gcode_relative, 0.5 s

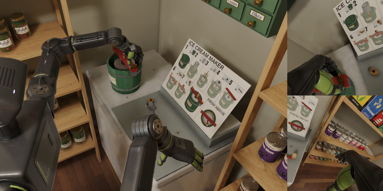R 523 -52 1147, 0 0 -100, 100 0 0, 96, tips 15 -12 123, 21 106 124, 4 106 125, -13 107 122, -28 104 102. L 409 591 1073, 0 0 -100, -75 -66 0, 49, tips 18 -14 125, 21 -78 125, 4 -78 125, -13 -78 122, -27 -80 109. Base. Camera 384 -481 1852, 5 72 -69, 100 -7 0

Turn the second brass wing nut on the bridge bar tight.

T2 G91 G1 X0.0 Y0.0 Z0.0 A0.0 B0.0 C0.0 S45.3
T2 M100 (thumb) -2.7 -0.3 -0.3
T2 M100 (index) 1.1 7.9 0.6
